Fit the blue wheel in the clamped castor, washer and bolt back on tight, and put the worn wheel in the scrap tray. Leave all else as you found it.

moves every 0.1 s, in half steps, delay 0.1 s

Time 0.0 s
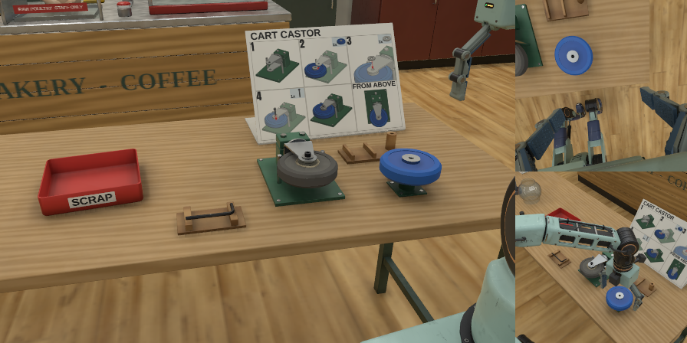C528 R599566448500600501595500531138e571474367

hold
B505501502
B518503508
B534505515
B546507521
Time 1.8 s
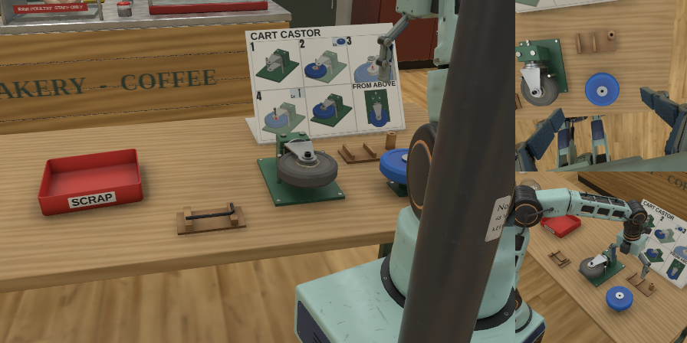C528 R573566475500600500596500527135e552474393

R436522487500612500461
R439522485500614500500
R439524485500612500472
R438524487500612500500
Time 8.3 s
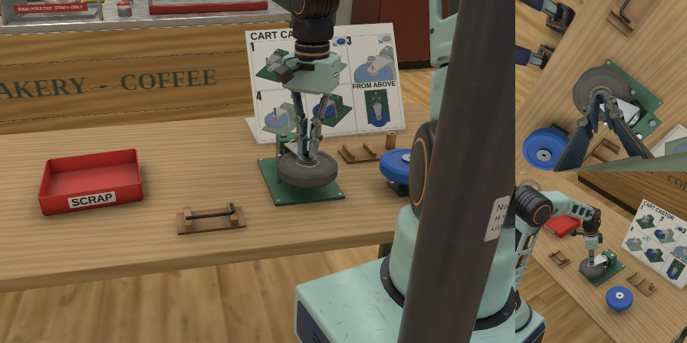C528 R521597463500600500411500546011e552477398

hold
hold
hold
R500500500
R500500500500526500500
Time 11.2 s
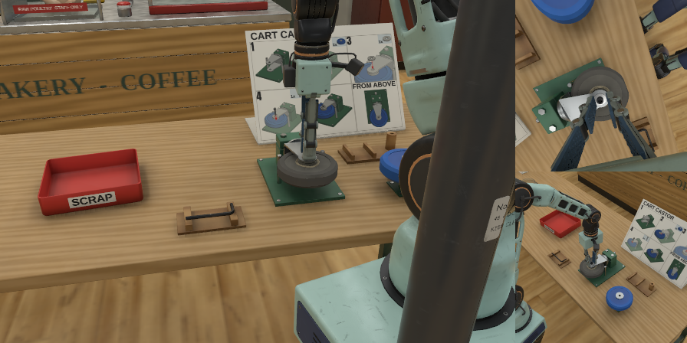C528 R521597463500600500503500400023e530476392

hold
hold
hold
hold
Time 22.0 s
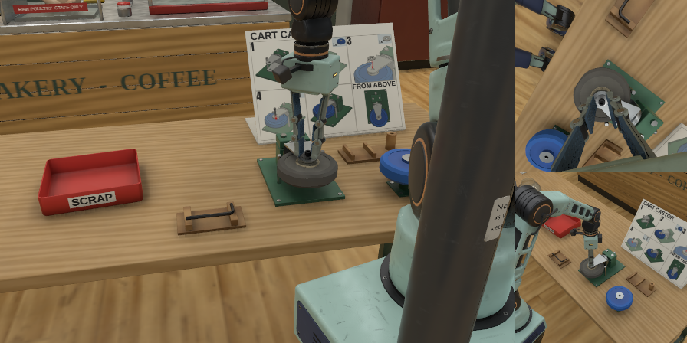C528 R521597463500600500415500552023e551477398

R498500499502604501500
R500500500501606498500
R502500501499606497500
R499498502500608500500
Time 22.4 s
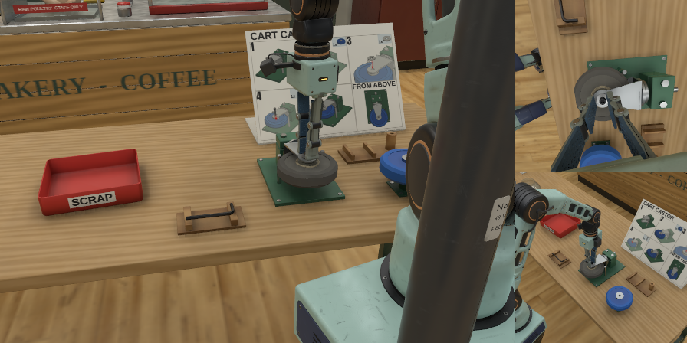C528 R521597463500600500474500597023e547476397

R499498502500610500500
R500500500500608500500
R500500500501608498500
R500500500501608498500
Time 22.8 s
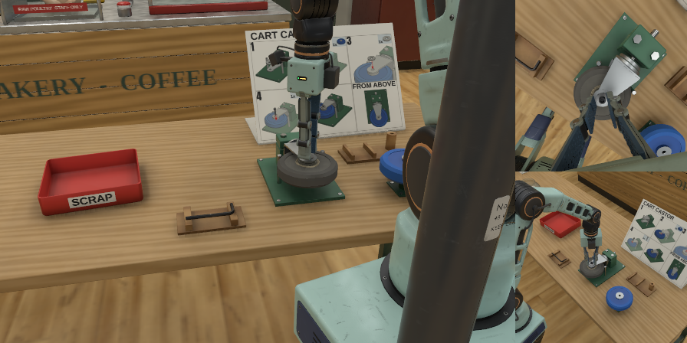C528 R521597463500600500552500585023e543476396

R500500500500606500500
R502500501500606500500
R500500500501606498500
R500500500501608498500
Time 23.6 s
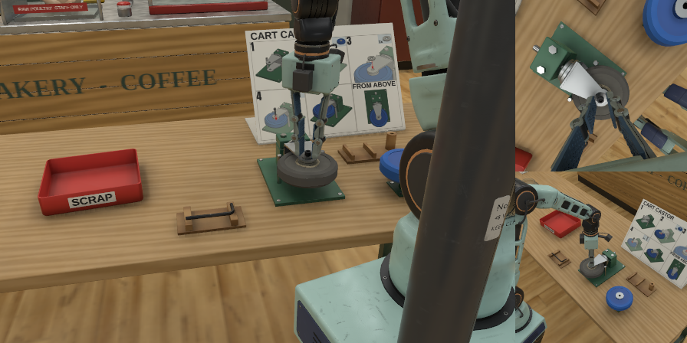C528 R520597463500600500583500444023e536476393

R500500500500608500500
R500500500500608500500
R500500500500606500500
R500500500502606501500
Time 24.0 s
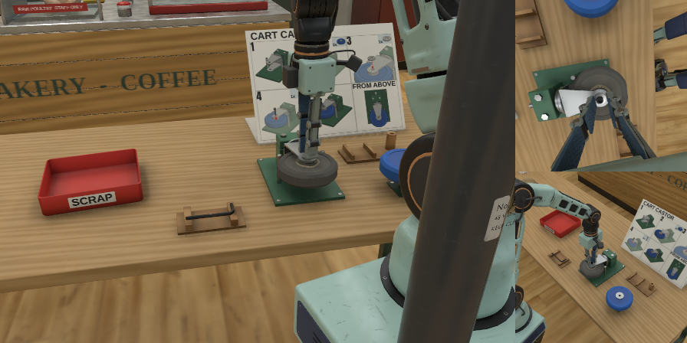C528 R521597463500600500517500402023e531476392

R500500500503606499500
R500498500501608498500
R500500500500608500500
R500500500500600500500
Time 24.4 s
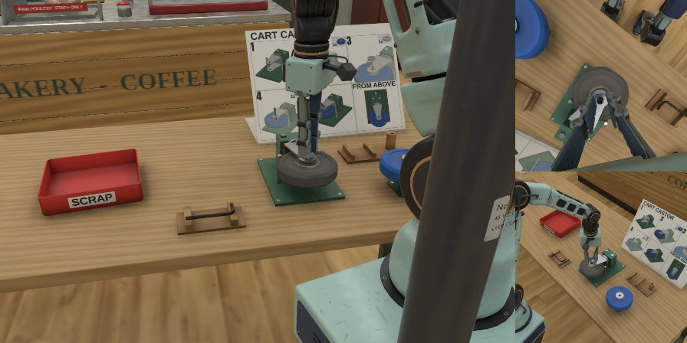C528 R520597463500600500441500419023e527477391

R500500500500564500500
hold
hold
R500500500500500500477
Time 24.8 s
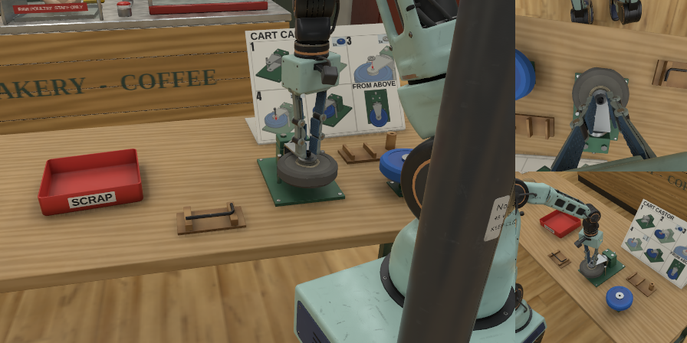C528 R520597463500600500415500447023e524477391

R500500500
hold
hold
R498500499500492500500
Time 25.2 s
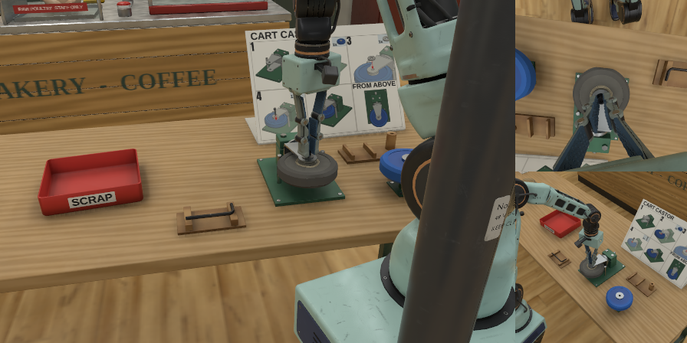C528 R521597463500600500415500447011e524477391

R499500497500454500500
R499500497500414500500
R499500497498396499500
R499502497497392501500
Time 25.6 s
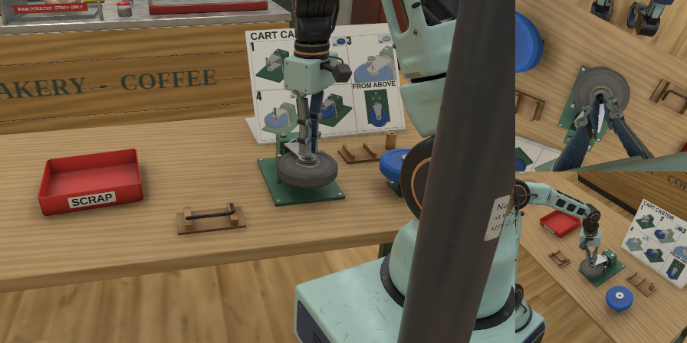C528 R521597463500600500444501417011e526477391

R499502497497392501500
R499502497497390501500
R497502497497390501500
R497502497497392501500
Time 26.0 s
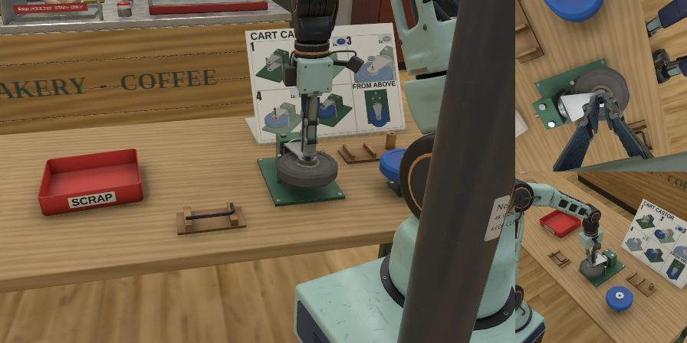C528 R521597463500600500521500402011e531476392

R498502495497392501500
R498502495497390501500
R498502495497390501500
R498502495497390501500
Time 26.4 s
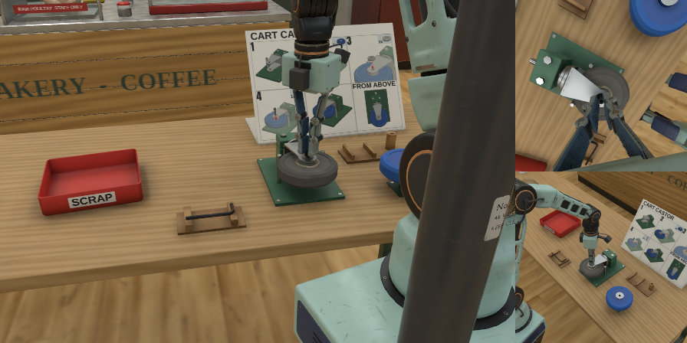C528 R521596463500600501585500447011e535476393

R498502495497390501500
R498502495497390501500
R499502493498390499500
R499504493498392499500
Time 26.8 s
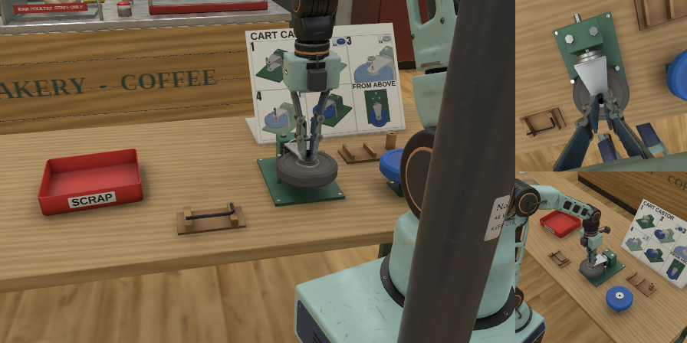C528 R521596464500600501597500525011e539475394

R500504494497392501500
R500504494496392500500
R500504494496392498500
R500504494498390499500
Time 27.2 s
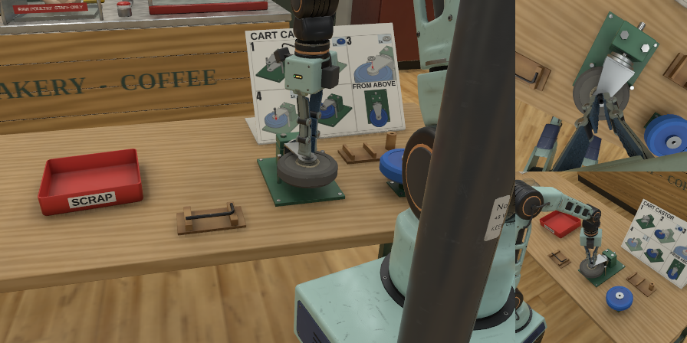C528 R520596463500600501549499587011e542475395

R500504496497390501500
R500504496497390501500
R500504496498390499500
R500504496498392499500
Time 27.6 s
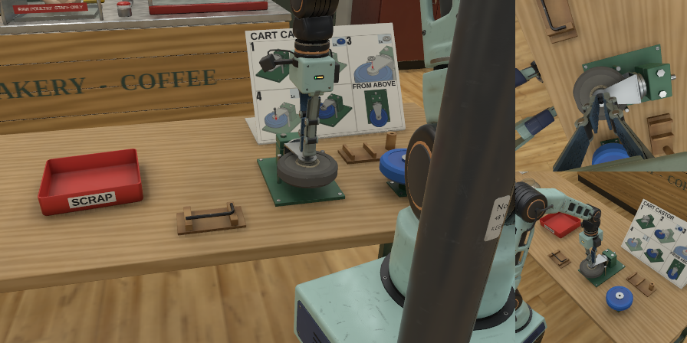C528 R521596463500600500471499596011e546476396

R500504496497392501500
R500504496497398501500
R500504496499436502500
R499504497500476500500
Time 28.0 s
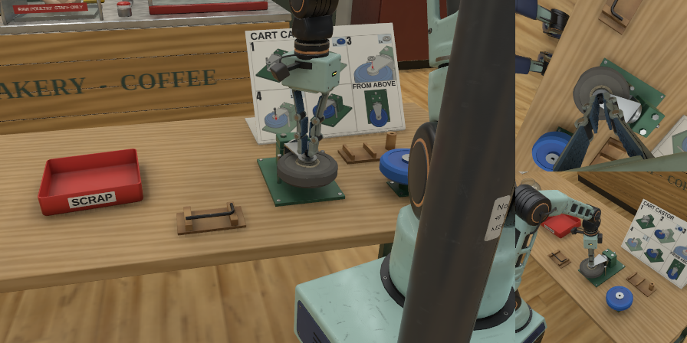C528 R521596463500600500414500551011e550476398

hold
hold
R499504497497500501514
R499504497497500501512
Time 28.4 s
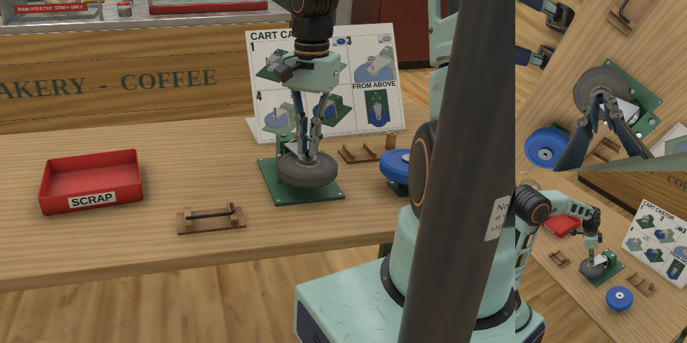C528 R521596463500600501412500547011e551476398

hold
hold
hold
hold
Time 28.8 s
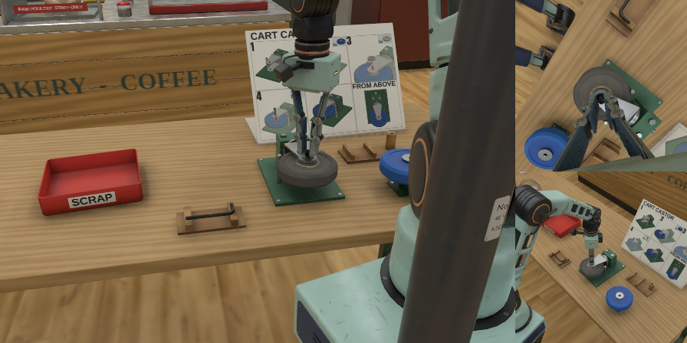C528 R521596463500600500412500547018e551476398

R498502499500506500500
R500500500500544500500
R500500500501584498500
R502498501501604498500
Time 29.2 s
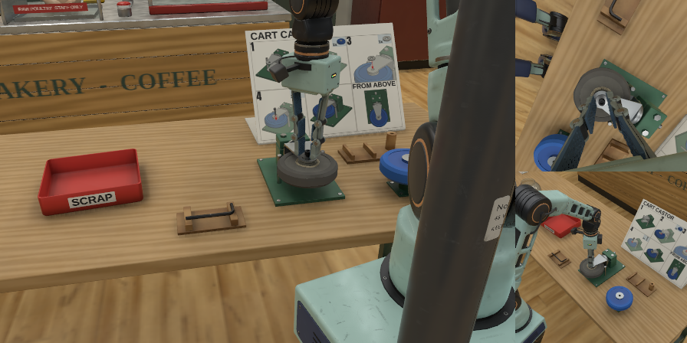C528 R521597463500600500424500565023e550476398

R500500500500608500500
R500500500500608500500
R500500500501606498500
R500498500501608498500
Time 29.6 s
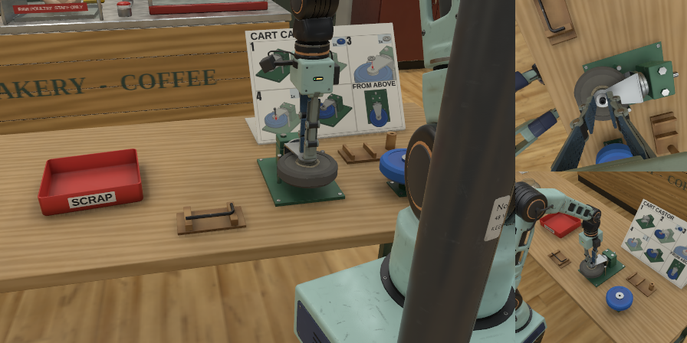C528 R520597463500600500494500600023e546476397

R500500500501608498500
R500500500500606500500
R500500500500608500500
R502500501501606498500
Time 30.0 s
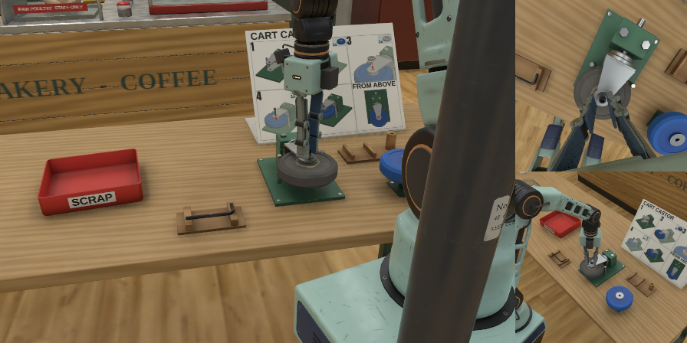C528 R520597463500600500568500573023e542475395

R500500500501606498500
R500500500500608500500
R500500500502608501500
R500500500501608498500
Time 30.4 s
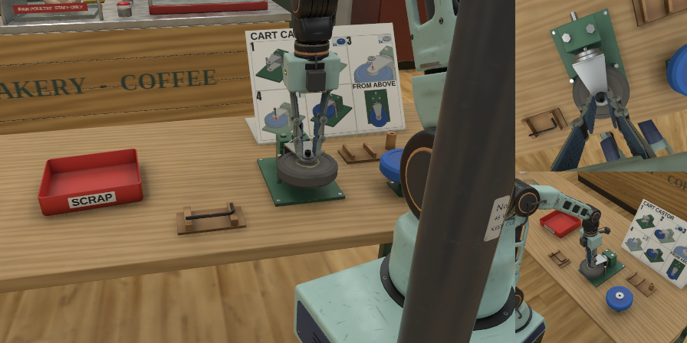C528 R521597463500600500600500501023e538475394

R500500500500606500500
R500500500500608500500
R502500501501608498500
R500500500501608498500
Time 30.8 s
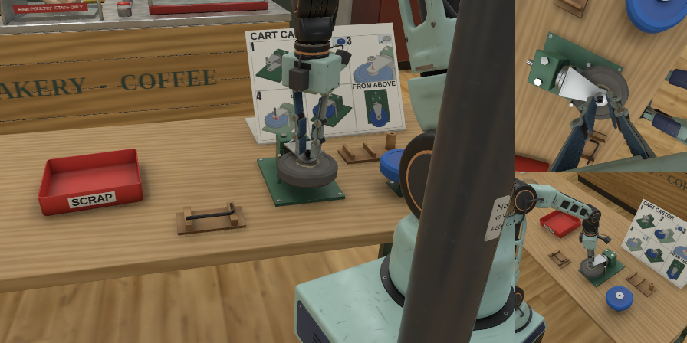C528 R521597463500600500571500429023e534476393

R500500500502608501500
R500498500502608501500
R499498502501606498500
R499500502501608498500e486502498
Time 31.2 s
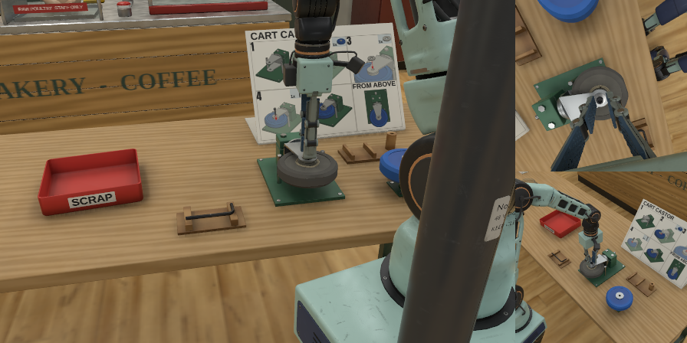C528 R521596463500600500498500400023e530476392

R500500500502608501500
R503500499502608501500
R500500500500598500500
R500500500500562500500
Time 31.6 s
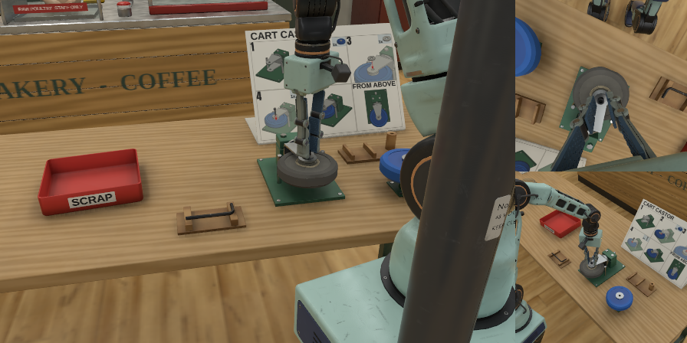C528 R521596463500600500426500432023e527476391

R500500500
hold
R500500500500500500477
R500500500
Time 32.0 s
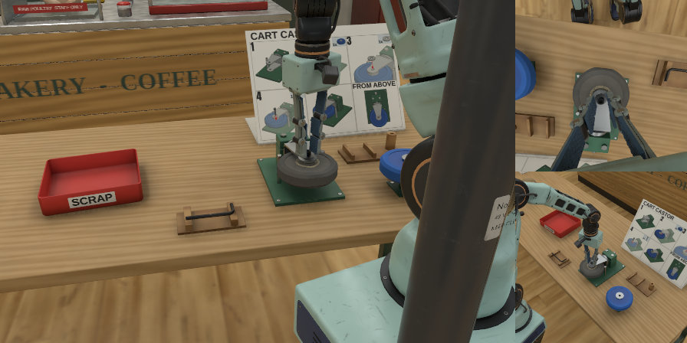C528 R521597463500600500415500447023e525477391

hold
hold
R498500499500492500500
R498500499498454499500
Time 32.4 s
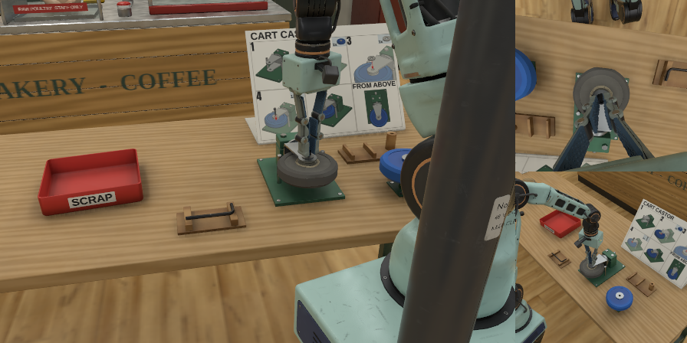C528 R521596463500600500415500447011e525477391

R498500499498414499500
R498502499500396500500
R498502499499392502500
R496502498497390501500
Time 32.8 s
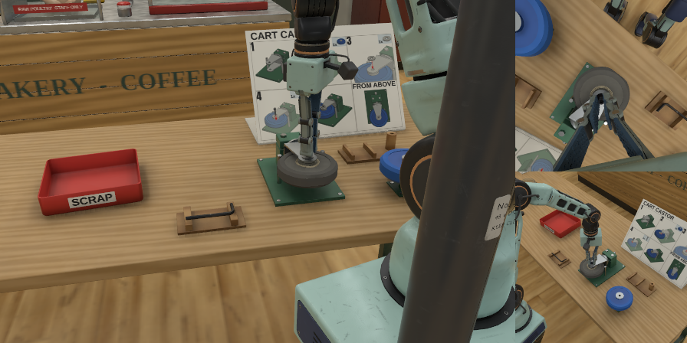C528 R521596463501600501462501408011e528476391

R497502497497392501500
R497502497499392502500
R497502497497392501500
R497502497497390501500
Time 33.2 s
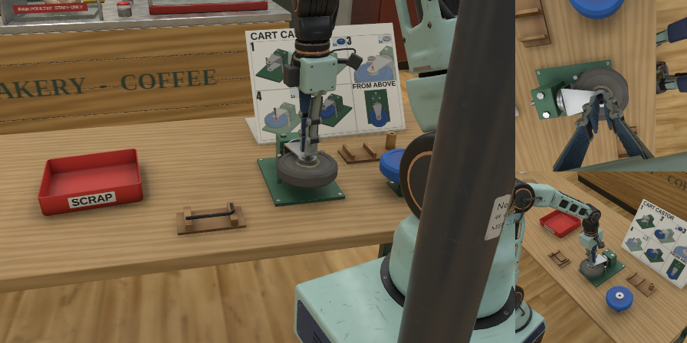C528 R521596463500600501540501408011e532476392

R498502495497390501500
R498502495497392501500
R498502495498392499500
R499502493498392499500
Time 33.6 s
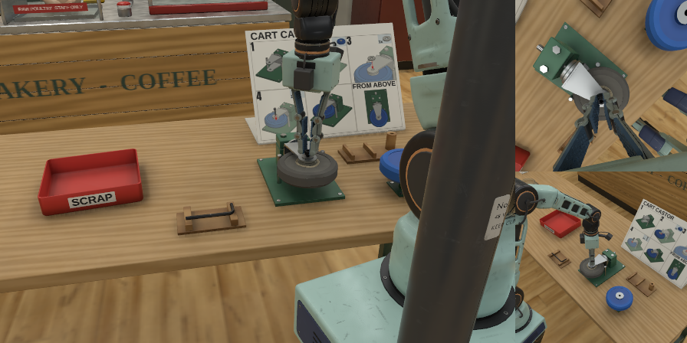C528 R521596464500600501594500465011e536475393

R499502493497390501500
R499504493496392500500
R499504493496392498500
R499504493496390498500
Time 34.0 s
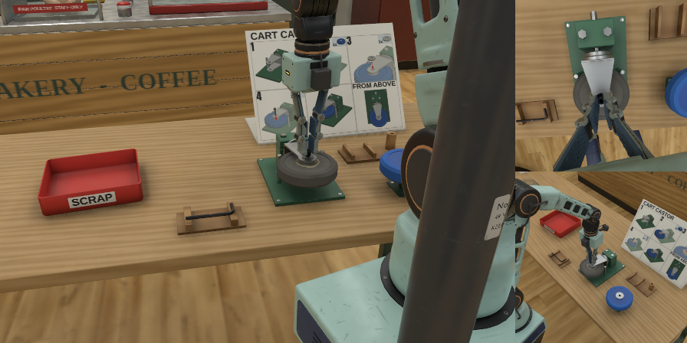C528 R520596464500600501590500544011e540475394

R500504494497390501500
R500504494497392501500
R500504494498392499500
R500504494498392499500
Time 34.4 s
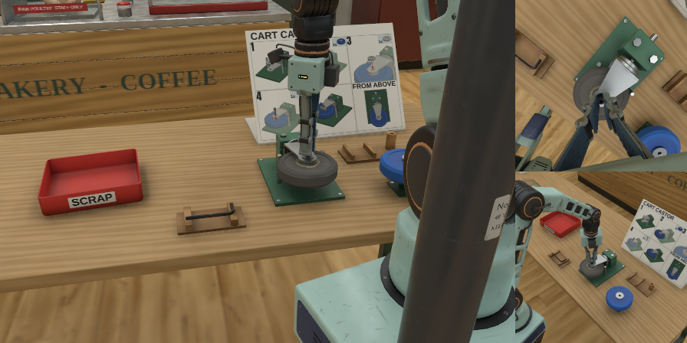C528 R520596463500600501531499595011e544475395

R500504494498392499500
R502504496496390498500
R502504496496390498500
R502504496497392501500
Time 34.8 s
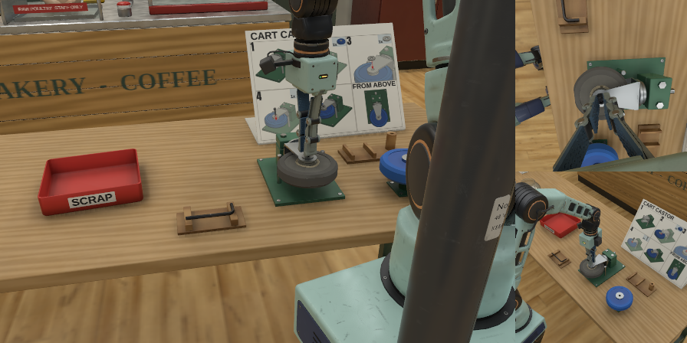C528 R520596463500600500452500588011e548476397

R500504496499400502500
R499504497497436501500
R499504497498476499500
hold
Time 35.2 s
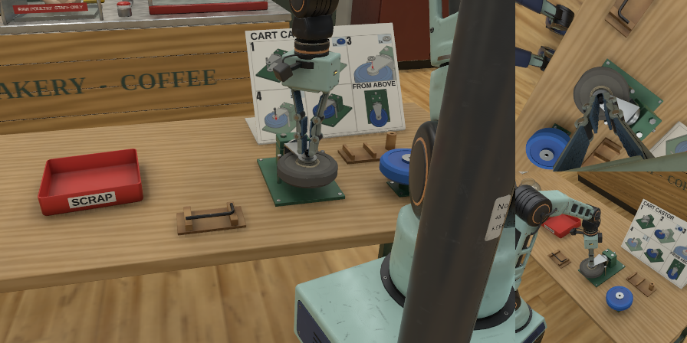C528 R521596463500600500412500547011e551476398

hold
R501490498
R501476498
R501456498
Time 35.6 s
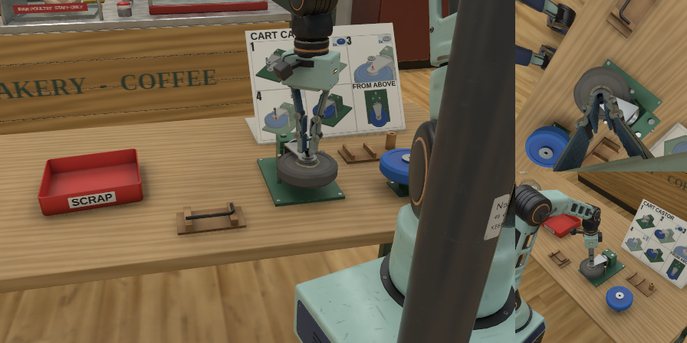C528 R521594463500600500412500547011e551476397

R500444500
R499438502
R499442502
R500464500
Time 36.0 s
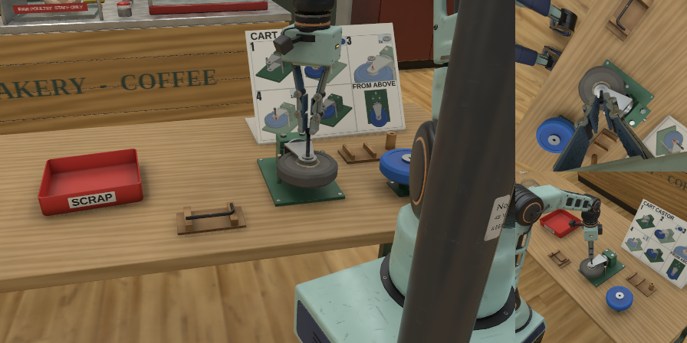C528 R520582463500600500412500547011e551473392

hold
hold
hold
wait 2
R532500528500522500500
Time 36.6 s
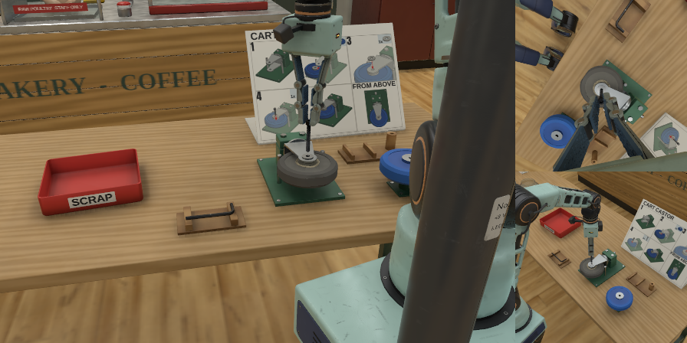C528 R521579463500600500412500547011e551473390

R562500558500546500500
R578502573499554502500
R577502571500554500500
R575502570503554499500
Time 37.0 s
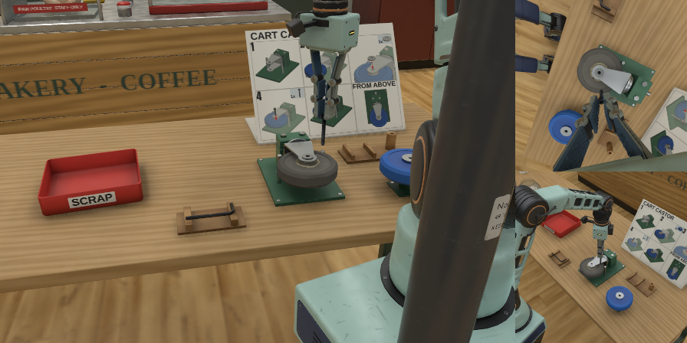C528 R531579473500600499427500568011e554475396

R576502568503554499500
R576502568503554499500
R575504570501554498500
R575506570501554498500
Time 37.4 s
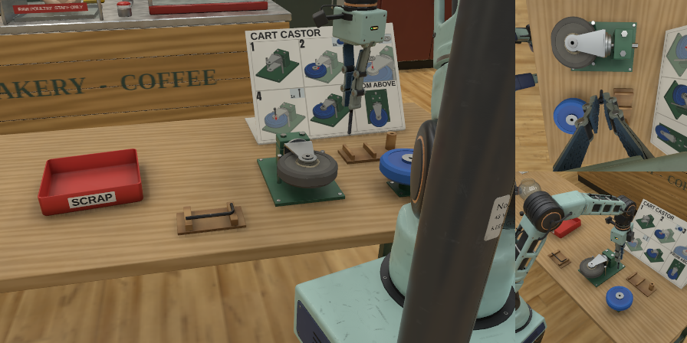C528 R548580488499600500460500592011e558481406

R577508571501554498500
R575508570503554499500
R575508570503554499500
R575508570501554498500
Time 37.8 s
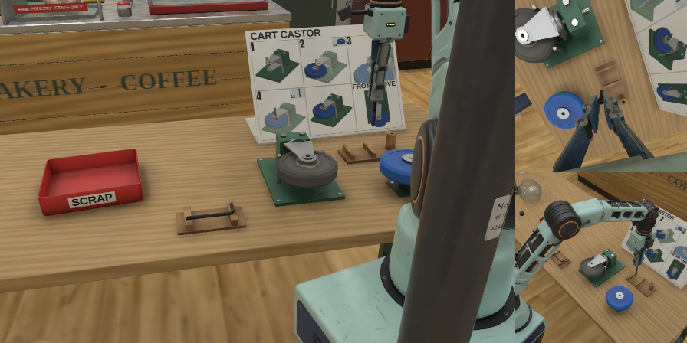C528 R564581503499600499500501600011e562491418

R570508566501550498500
R541508541501532498500
R514502512
hold
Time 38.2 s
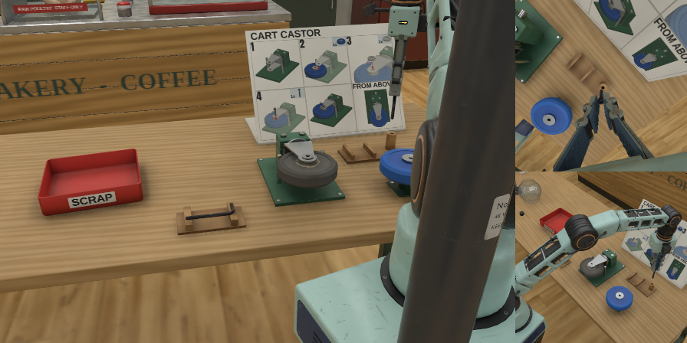C528 R578583515499600499534501594011e565505429

R500498500
hold
R500504500
R503526499
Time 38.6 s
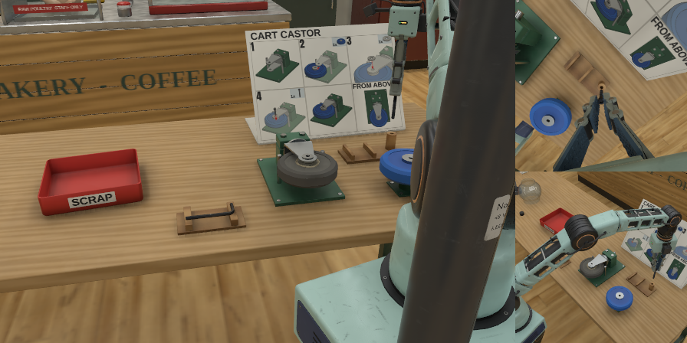C528 R578583515500600500534500594011e565505429

R504548500
R504548500
R502532501503500499500
R500524500
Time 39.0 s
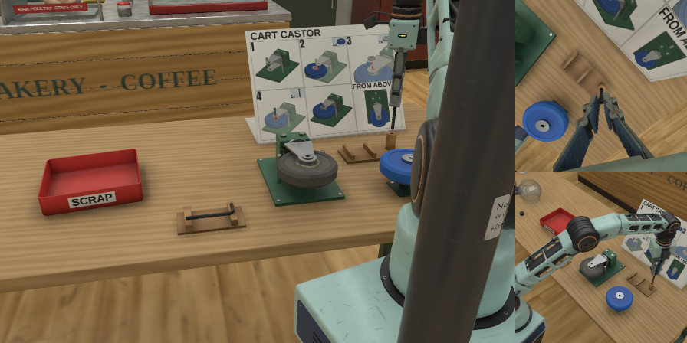C528 R579590515500600500534501594011e566507430

R500526500
R500536500
R500542500
R500536500
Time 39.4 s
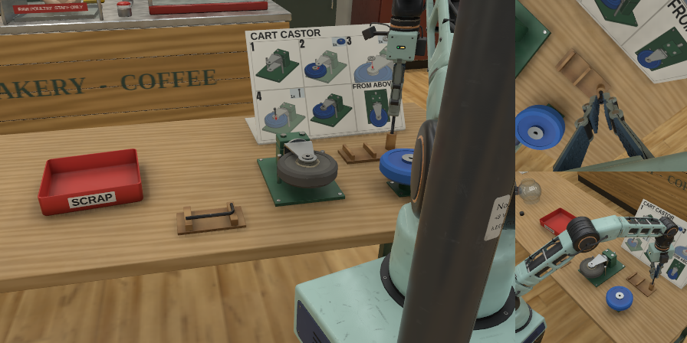C528 R579597515500600501534499594011e566507431

R500524500
R500514500
R500510500
hold
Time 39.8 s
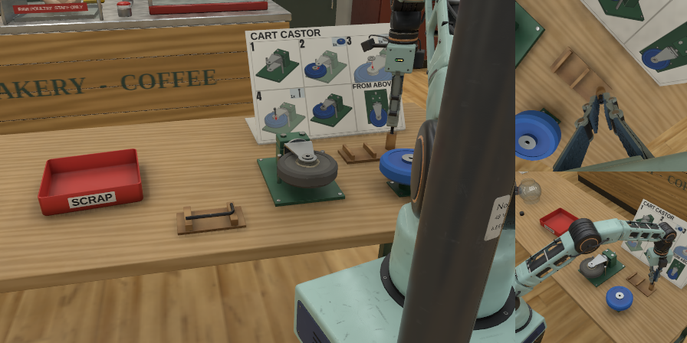C528 R579603515500600501534499594011e566509432

hold
R500504500500500500514
R500504500500500500513
hold
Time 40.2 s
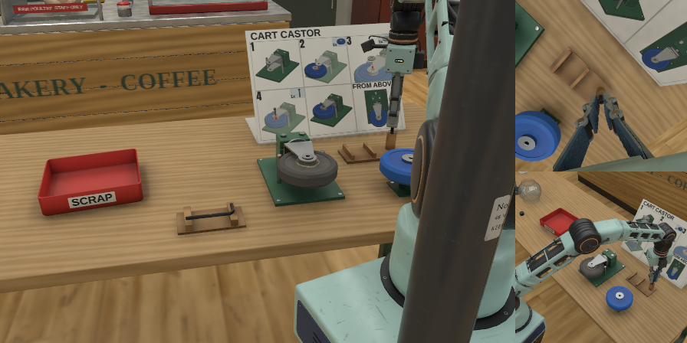C528 R579603515500600501534499594011e566509432

hold
R497482497
R495452496
R478442480501512503515
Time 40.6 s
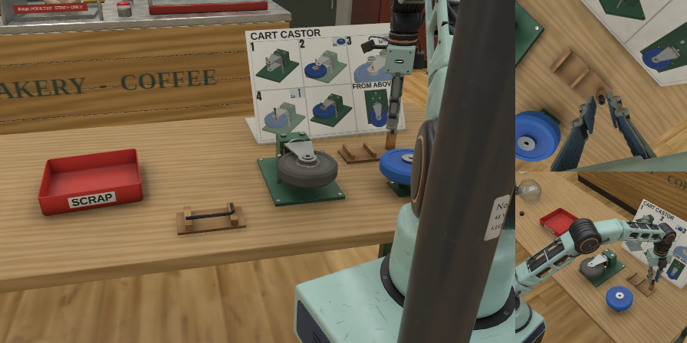C528 R579602515500600501534499594024e566509431

R452462458504532506500
R434486440508544508534
R426496433510548506500
R423498429510548508536
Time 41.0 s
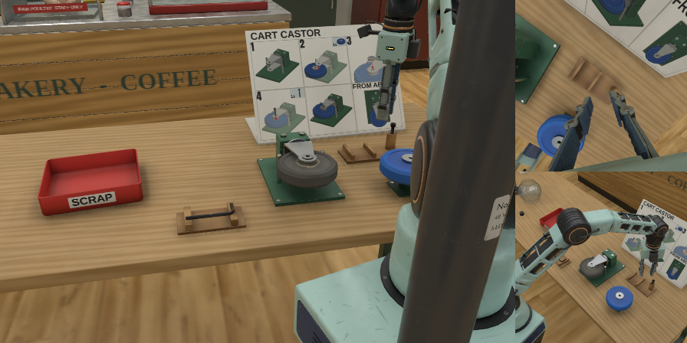C528 R570594507497600504552498585043e562496422

R424498432508546508500
R424500432506546507532
R421500430507546509500
R423498429508546508534
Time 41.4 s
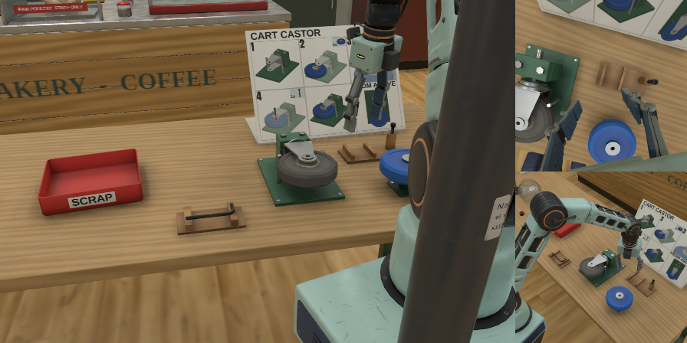C528 R553594493495599513579496562086e553482407

R423498429508546508500
R424500432508544508532
R424504432505542509500
R424512432504532506500
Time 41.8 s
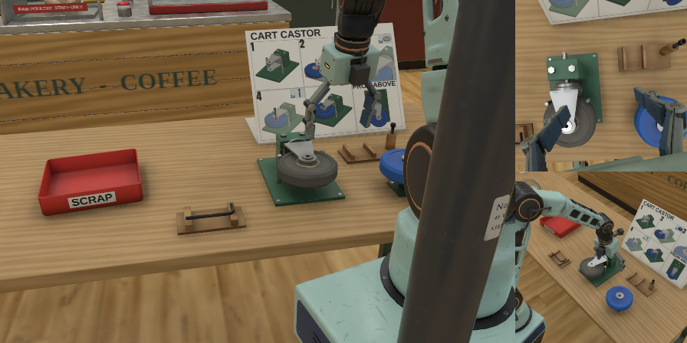C528 R536594478495598522595497531127e546474392

R426524433
R444524448
R473512476
R493504495
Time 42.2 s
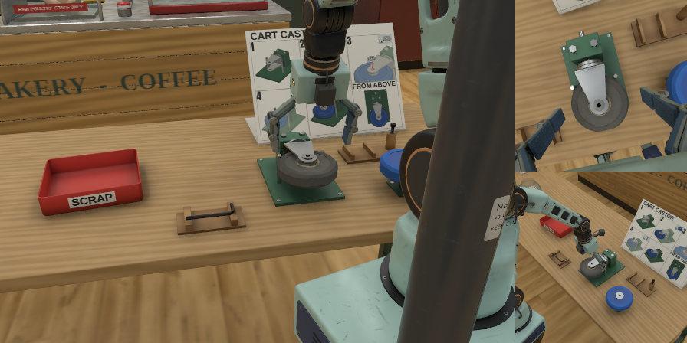C528 R521598464497597525598499518138e540471384

hold
hold
R501538503
R502572505
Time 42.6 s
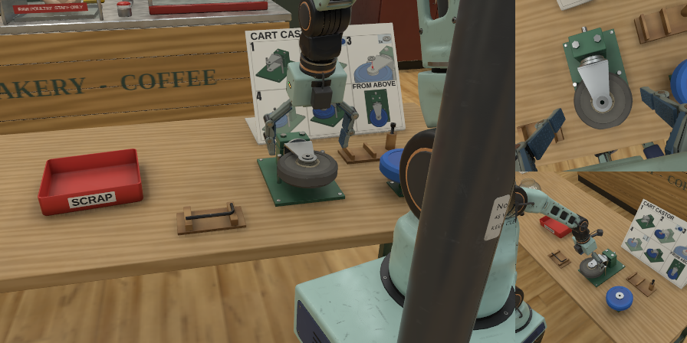C528 R520598463496597524598499518138e540471385

R501568503
R500540500
R501518498
R502506501500502500500
